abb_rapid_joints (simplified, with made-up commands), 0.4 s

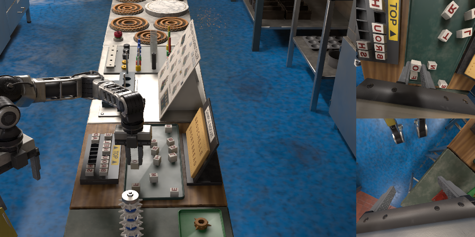R joints 112 14 -87 89 -68 98 -103, 404 -2 230, 0 0 -100, 0 100 0, 110. L joints 45 73 -35 102 79 -103 -32, 401 422 75, 1 2 -100, 81 59 2, 25. Torso joints 324. Base. Camera 1329 -547 1020, -53 68 -51, 78 62 2
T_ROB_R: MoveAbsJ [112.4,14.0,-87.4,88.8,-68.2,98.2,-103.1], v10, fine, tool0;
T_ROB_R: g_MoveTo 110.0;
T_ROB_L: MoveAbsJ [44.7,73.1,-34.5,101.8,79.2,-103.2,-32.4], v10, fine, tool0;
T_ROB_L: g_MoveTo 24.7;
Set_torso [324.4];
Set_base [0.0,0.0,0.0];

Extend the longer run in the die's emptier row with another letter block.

T_ROB_R: MoveAbsJ [112.3,14.0,-87.5,88.9,-68.3,98.1,-103.1], v10, fine, tool0;
T_ROB_L: MoveAbsJ [31.3,97.2,-34.0,126.6,92.7,-84.2,-18.3], v300, fine, tool0;
T_ROB_L: g_MoveTo 0.0;
Set_base [-0.3,0.0,0.0];
